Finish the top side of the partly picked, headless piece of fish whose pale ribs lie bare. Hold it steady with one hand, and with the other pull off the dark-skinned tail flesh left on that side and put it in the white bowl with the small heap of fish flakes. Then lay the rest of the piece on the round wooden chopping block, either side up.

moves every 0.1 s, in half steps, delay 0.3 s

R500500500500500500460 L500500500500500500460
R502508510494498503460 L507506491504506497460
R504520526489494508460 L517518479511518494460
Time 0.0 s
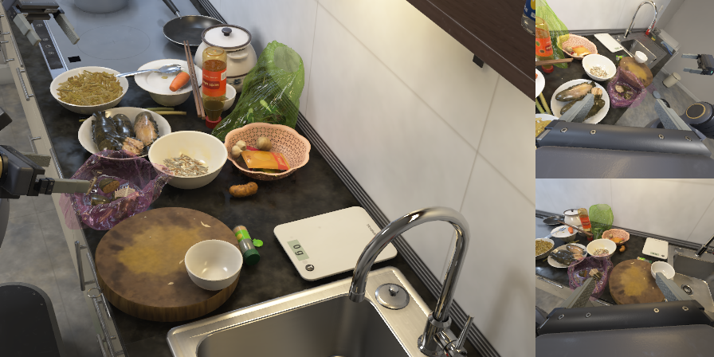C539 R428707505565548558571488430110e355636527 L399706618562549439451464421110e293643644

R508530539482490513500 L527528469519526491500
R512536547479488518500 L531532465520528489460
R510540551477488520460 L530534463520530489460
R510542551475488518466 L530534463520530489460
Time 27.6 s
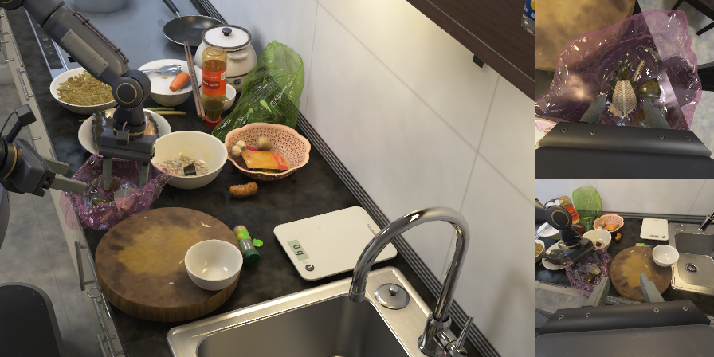C539 R430712508562561549563500422054e357636536 L439768568492596473401494511066e384666607

hold
hold
hold
hold
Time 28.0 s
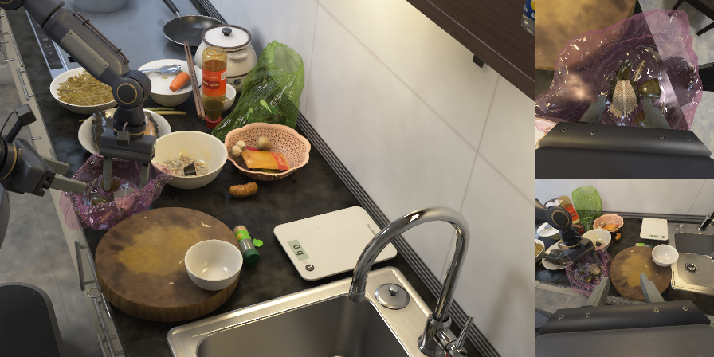C539 R430712508562562549562500422054e357636536 L439768568492596473401494511066e384666607

hold
hold
hold
hold
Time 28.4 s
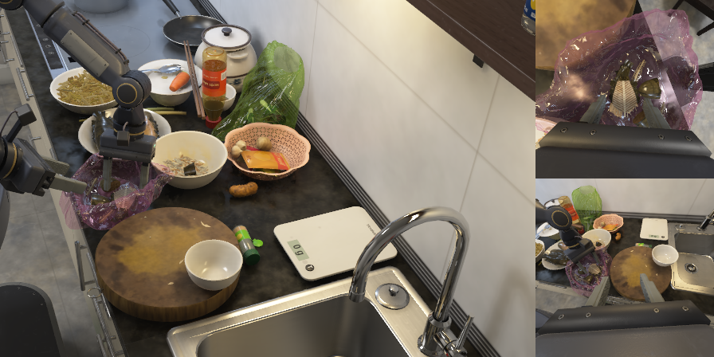C539 R430712508562562549562500422054e357636536 L439768568492596473401494511066e384666607

hold
hold
hold
hold
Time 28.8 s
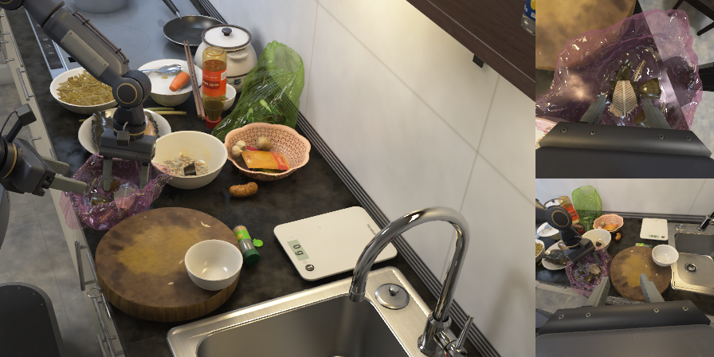C539 R430711508562562549562500422054e357636536 L439768568492596473401494511066e384666607

hold
hold
hold
hold
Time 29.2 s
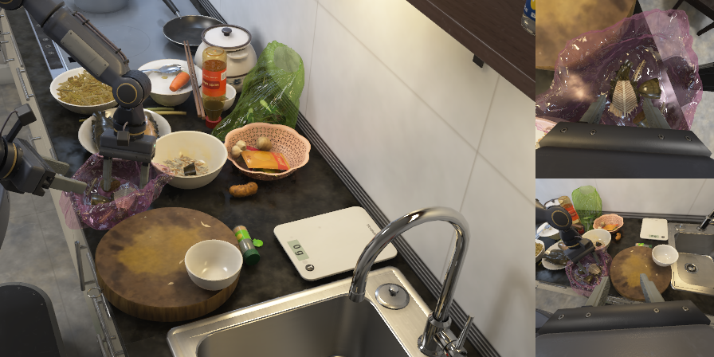C539 R430711508562562549562500422054e357636536 L439768568492596473401494511066e384666607

hold
hold
hold
hold
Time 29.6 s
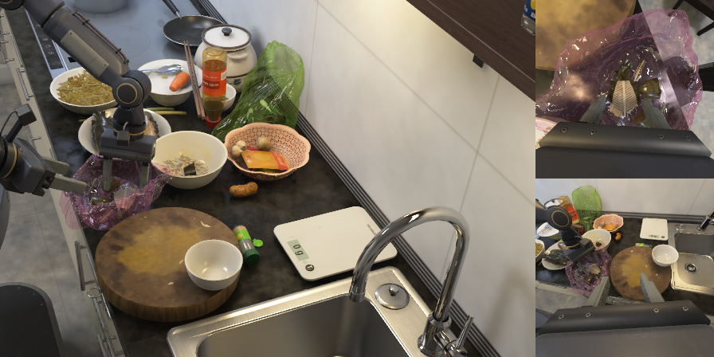C539 R430712508562562549562500422054e357636536 L439768568492596473401494511066e384666607

hold
hold
hold
hold
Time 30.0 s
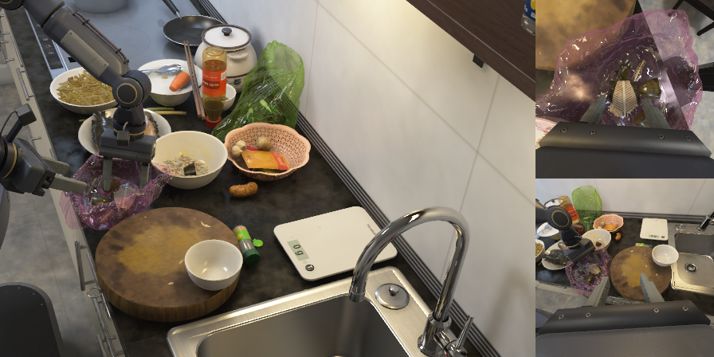C539 R430712508562562549562500422054e357636536 L439768568492596473401494511066e384666607

hold
hold
hold
hold
